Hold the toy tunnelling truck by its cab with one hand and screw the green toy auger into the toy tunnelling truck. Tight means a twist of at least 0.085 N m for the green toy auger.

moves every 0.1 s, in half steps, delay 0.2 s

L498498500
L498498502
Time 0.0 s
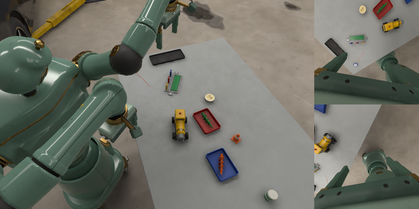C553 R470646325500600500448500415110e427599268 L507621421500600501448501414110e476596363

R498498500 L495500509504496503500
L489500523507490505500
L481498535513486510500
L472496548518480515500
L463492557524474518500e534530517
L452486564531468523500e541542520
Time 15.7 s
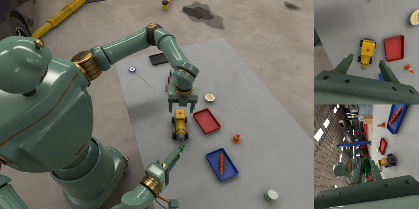C553 R514665320562511578503599484023e416676251 L521677373500600499600500494077e494627440

hold
hold
hold
L500512502
L500528502498500500500
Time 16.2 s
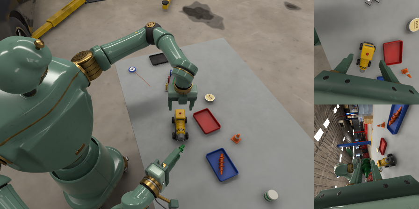C553 R514665320562511578503599484023e416676251 L521677375500600501600500498077e493627442

L502544502
L502554502
L500554500
L500546500
L500536502
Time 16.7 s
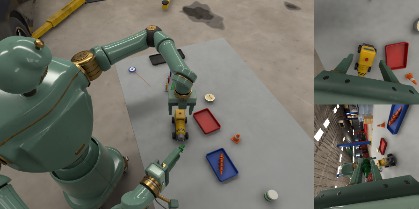C553 R514665320562511578503599484023e416676251 L521688376500600500600500497077e493632443

L498528502
L498516500
hold
hold
L500498500500500500460
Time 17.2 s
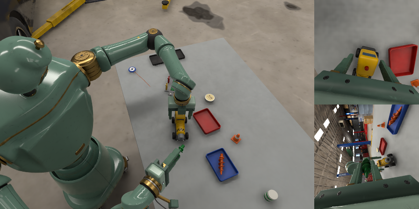C553 R514665320562511578503599484023e416676251 L521696376500600500600500497077e493635443

L500498500500500500460
L498498500500500500460
L498498500500500500460
L498498500500500500490
L500498500500500500490
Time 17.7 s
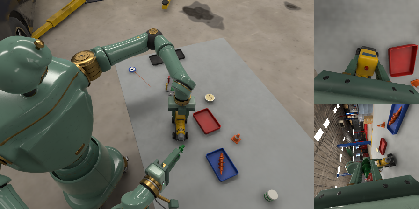C553 R514665320562511578503599484023e416676251 L521696376500600500600500497045e493635443

L500498500500500500490
hold
hold
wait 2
L498482502
L498460500
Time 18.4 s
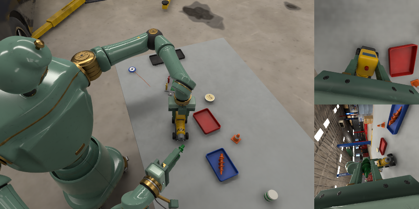C553 R514665320562511578503599484023e416676251 L521696376500600500600500497045e493635443

L505436493498506500500
L516422486498514500500
L532434476496526501500
L541456468494534501500
L546470466494536501500
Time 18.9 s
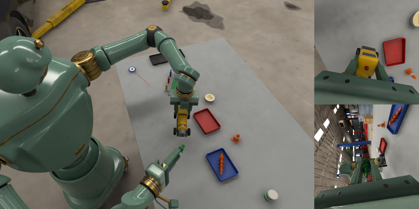C553 R514665320562511578503599484023e416676251 L524682374499600499599500490045e493631441

L546472466494536501500
L546472464494536499500
L544474464494536499500
L540474464494536501500
L532476460494532501500
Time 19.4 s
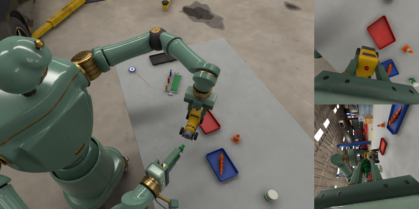C553 R514665320562511578503599484023e416676251 L537674364496600494590502456045e498625429

L510482461496520499500
L489488466498508498500
L485494478
L490496488
L493498495
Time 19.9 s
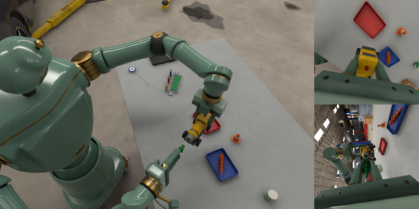C553 R514665320562511578503599484023e416676251 L541669354494600492579500439045e500622416

hold
hold
L498498500
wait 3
R503500507 L498496502500502500500
R508500513 L496496501
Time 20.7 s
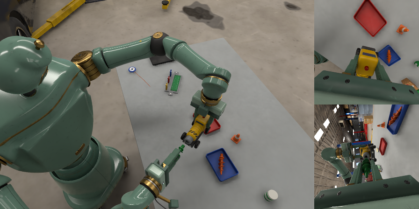C553 R515665320562511578503599484023e416676251 L539670353494599492580500439045e500622416

R510500516 L496496501
R510500516 L498496502502500498500
R508500513
R506500511 L498498502500500500500
R507500509 L498498502
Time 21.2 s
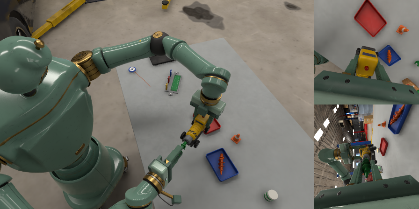C553 R517665324562511578503599484023e418676253 L539669353494600494579501439045e500621416

R505500509505502505500
R501500506527506536500
R499498504552508569500
R502498502564508582500
R502498502564508584500
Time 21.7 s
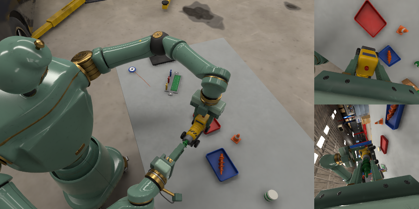C553 R518665325562511578485599499023e420676255 L539669353494600493579501439045e500621416

R502496502564508586500
R500496502566510587500
R500498502566510587500
R502498502566510585500
R502498502566510587500
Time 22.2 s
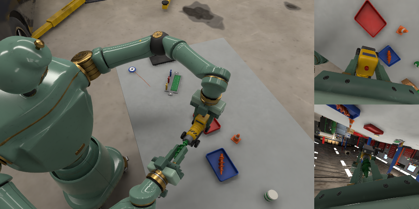C553 R519665325560511579425542551023e421674254 L539669353494600494579501439045e500621416

R502498502566510585500
R502498500566510587500
R502498500566510587500
R500498500564510584500
R500500502566510587500
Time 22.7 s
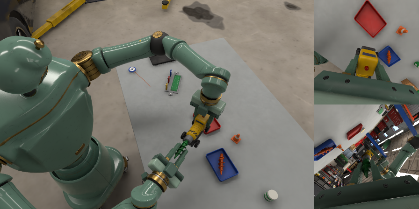C553 R519665325559509580436445553023e421673254 L539669353495600494580500440045e500621416

R500500502566508587500
R500500500564508584500
R500498502564508584500
R500498502564508584500
R500498502564508584500
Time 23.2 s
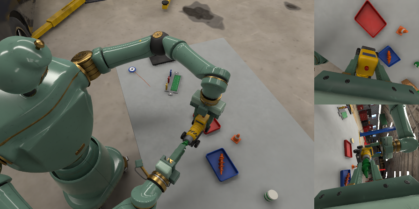C553 R519666325560507580508400502023e421670252 L539669353495600494580501440045e500621416

R500500502566510587500
R500498502566510587500
R498498502566510585500
R498498502566510585500
R500498502564508582500
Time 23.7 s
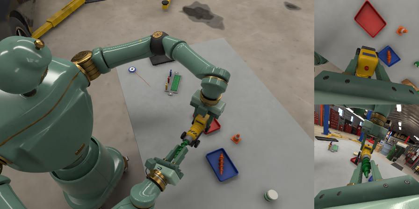C553 R519666325562507578571453448023e421664249 L539669353495600494579500439045e500621416

R500498502566508585500
R500498502566510587500
R500498502566510587500
R500498502564510586500
R500498502564510584500
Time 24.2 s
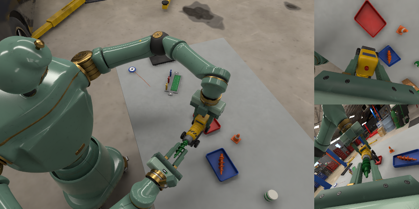C553 R519666326562508578565550443023e422656246 L539669353495600494579501439045e500621416

R500498502564510584500
R499498504564510584500
R500496502559508580500e510456503
R500498502537506550500
R500498502514502516500
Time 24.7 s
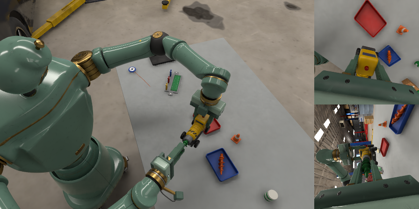C553 R519666326562510578496599490023e424647246 L539669353494600494579501439045e500621416

R500498502502500502500
hold
hold
R500498502500500500511
hold
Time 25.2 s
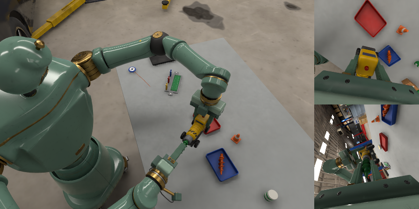C553 R519665326562511578481598501023e425643246 L539669353494600493579501439045e500621416

hold
hold
R498498500495500493500
R498500502473496464500
R498500502449490434500
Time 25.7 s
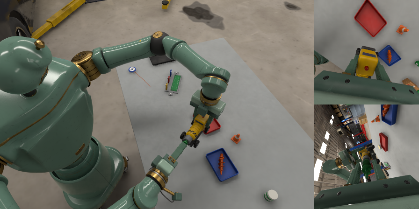C553 R519665326562511578481598501034e425643246 L539669353494600493579501439045e500621416

R500498500439490422500
R500498500437490420500
R498500500438488418500
R498498500440488418500
R498498500439490420500
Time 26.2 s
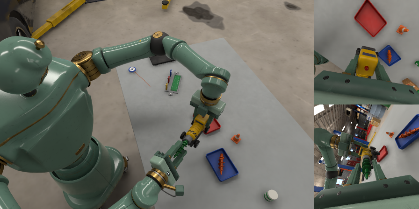C553 R519665326561511578543578456034e424648246 L539669353494600493579501439045e500622416

R500498500440490418500
R500498502438490418500
R498500502439492420500
R498498502439490420500
R500500500439490418500
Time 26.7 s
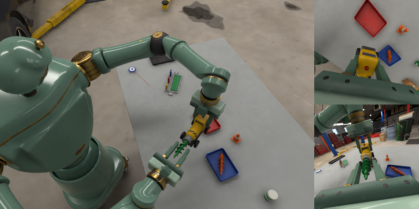C553 R519665326561510579579492439034e423654247 L539669353494600493579501439045e500622416

R500498500440490418500
R498498502440490418500
R498498502440492418500
R500500502440492418500
R500498502440490418500
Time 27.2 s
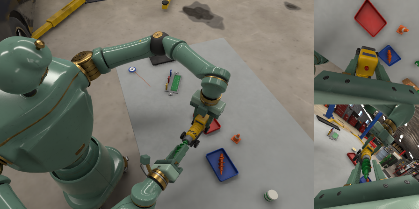C553 R519666326560509579544413477034e422661248 L539669353494600493579501439045e500622416

R498498500440490418500
R498500500440492418500
R498498500440492418500
R500498502440492418500
R500500502438492418500
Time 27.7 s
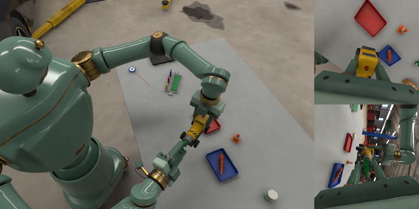C553 R519666326560509579469411533034e422668251 L539669353494600493579501439045e500622416

R498498500440492418500
R498498500440492418500
R498498500438492418500 L498498500
R498498502438490418500
R498500502440490418500
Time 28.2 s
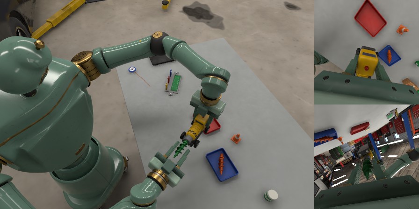C553 R520665326561509579422488561034e421672254 L539669353494600493579501439045e500622416

R500498500440492418500
R498498500438492418500
R498498500440492418500
R498498502440490418500
R500498502438490418500
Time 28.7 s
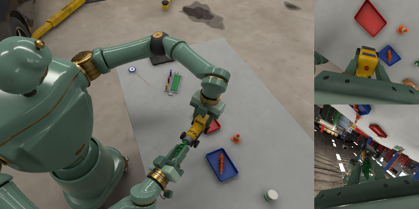C553 R519665326561509579444576534034e421675255 L539669353494600493579501439045e500622416

R500500500438492418500
R498500500443492423500
R498498502465496452500
hold
R498498500
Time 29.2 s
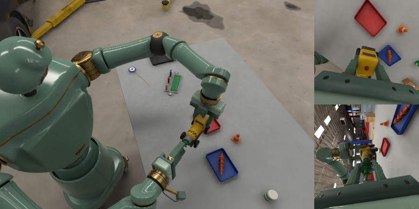C553 R519666326560509579511597481034e421677257 L539669353494600493579501439045e500622416

R498498500500500500495
hold
R498498502500500500495
hold
R498498500500500500495
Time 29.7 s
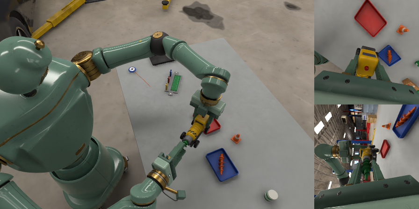C553 R520666326561509579514597479024e421677257 L539669353494600493579501439045e500622416

hold
R500498500505500507495
R500498500527502536500
R498498502550506568500
R498500502562510582500
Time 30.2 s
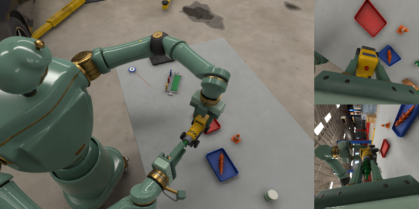C553 R520665326560509579508598483024e421677257 L539669353494600493579501439045e500622416

R498500502564510584500
R500498500564508584500
R500498500566508587500
R498498502564510584500
R498498502564510584500
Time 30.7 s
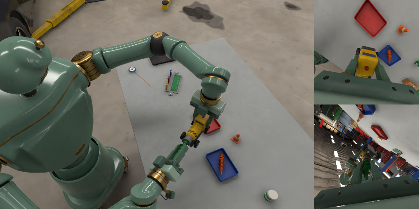C553 R520666326560509579439569539024e421676256 L539669353494600493579501439045e500622416

R500498500564508584500
R500498500564508584500
R500498500564510584500
R498498500564510586500
R498498502564508586500
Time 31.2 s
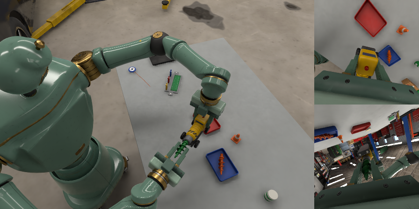C553 R520666327560509579424474560024e421673255 L539669353494600493579501439045e500622416

R500498502564508584500e504478488
R500498500564508584500 Le498494502
R500498500562510584500
R498498500562510584500
R498498500564508586500
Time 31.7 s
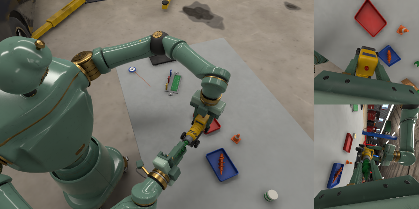C553 R520666327560509579482404524024e422668252 L539669353494600493580501440045e500621416

R500498500564508586500
R500498500562510584500
R500498502562510584500
R500500500564508584500
R500500500564508584500
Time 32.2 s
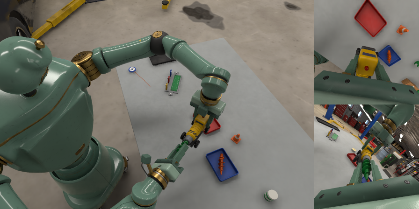C553 R520666327561509579557426464024e423662249 L539669353494600493579501439045e500621416

R500500502564508584500
R498498502562508584500
R498498502564508586500
R498498502564508584500
R500500502562508584500
